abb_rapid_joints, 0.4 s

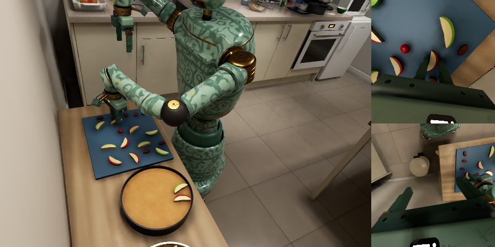R joints 140 43 -100 120 -95 110 -141, 407 -164 271, 0 0 -100, 0 100 0, 110. L joints 85 14 -81 87 110 -115 -59, 517 27 27, -1 1 -100, 21 -98 -1, 26. Torso joints 224. Base. Camera 730 792 704, -46 -60 -65, -85 50 14
T_ROB_R: MoveAbsJ [139.7,43.1,-100.5,119.9,-95.2,109.8,-141.1], vmax, fine, tool0;
T_ROB_R: g_MoveTo 110.0;
T_ROB_L: MoveAbsJ [85.0,14.0,-81.1,86.9,110.1,-114.8,-58.8], vmax, fine, tool0;
T_ROB_L: g_MoveTo 26.1;
Set_torso [224.0];
Set_base [0.0,0.0,0.0];

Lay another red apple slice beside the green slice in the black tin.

T_ROB_L: MoveAbsJ [84.7,14.1,-81.1,87.1,109.5,-114.4,-58.9], vmax, fine, tool0;
T_ROB_L: g_MoveTo 20.1;
